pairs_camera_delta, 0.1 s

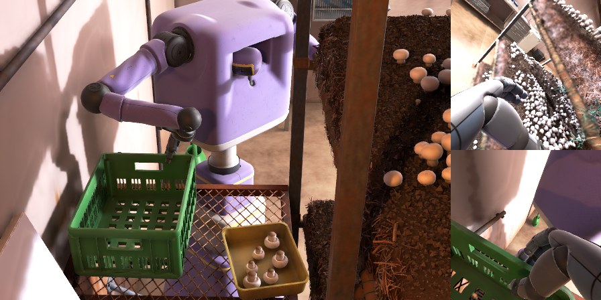R -177 19 1952, -33 86 38, 2 -40 92, 28, tips 17 16 106, 26 59 107, 7 59 107. L 585 -340 2089, -25 59 -77, -89 -45 -5, 83, tips 17 11 104, 26 -92 107, 7 -92 107. Camera 1168, -2 -86 -51

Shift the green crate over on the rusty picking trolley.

R: grip=-9 thumb thumb_x=+0 thumb_y=+5 thumb_z=+0 index index_x=+0 index_y=-5 index_z=+0 middle middle_x=+0 middle_y=-5 middle_z=+0 | L: position x=+0 y=+0 z=+0 rotation rx=-0.1 ry=+0.0 rz=+0.0
